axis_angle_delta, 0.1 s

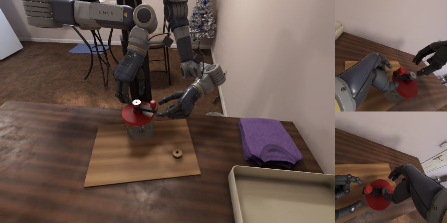R 541 -87 209, 4 3 -100, 60 -80 0, 46, tips 15 16 124, 23 77 125, 6 77 125, -10 40 66, -22 39 59. L 570 -4 158, -30 -86 -40, -95 33 0, 30, tips 15 -16 124, 15 -77 125, 6 -44 75, -10 -41 66, -21 -39 59. Base. Camera 1004 -111 556, -70 21 -68, 29 96 0

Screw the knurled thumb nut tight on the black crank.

right position: -1.0 -2.2 1.4; rotation: 0.60 -0.66 0.45 8.3; gripper: 4.6; thumb: 0.0 0.0 0.0; index: 0.0 0.0 0.0; middle: 0.0 0.0 0.0; ring: 0.0 0.0 -0.1; little: 0.0 0.0 0.0
left position: 1.0 2.9 1.4; rotation: 0.83 -0.47 -0.31 0.1; gripper: 3.0; thumb: 0.0 0.0 0.0; index: 0.0 -0.1 0.0; middle: 0.0 0.0 -0.1; ring: 0.0 0.0 -0.1; little: 0.0 0.0 0.0
base: 0.0 0.0 0.0
